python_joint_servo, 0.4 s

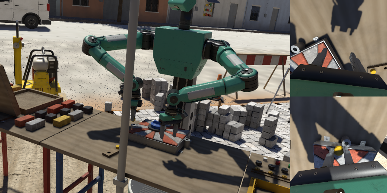R joints 85 32 -121 118 -111 63 -16, 429 -118 100, 0 1 -100, -95 -31 -1, 26. L joints 78 36 -103 98 -104 71 120, 564 160 115, 1 0 -100, 81 -58 1, 67. Torso joints 811. Base. Camera 1891 611 748, -87 -39 -30, -44 89 9
right.servo_j([1.488, 0.562, -2.104, 2.057, -1.942, 1.098, -0.277])
right.gripper.move(0.026)
left.servo_j([1.358, 0.630, -1.799, 1.719, -1.814, 1.246, 2.102])
left.gripper.move(0.067)
torso.move(0.811)
base.move(0.000, 0.000, 0.000)

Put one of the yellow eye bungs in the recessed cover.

right.servo_j([1.446, 0.565, -2.132, 2.106, -2.030, 1.100, -0.189])
right.gripper.move(0.018)
left.servo_j([1.346, 0.365, -1.781, 1.463, -1.771, 1.264, 2.106])
left.gripper.move(0.043)
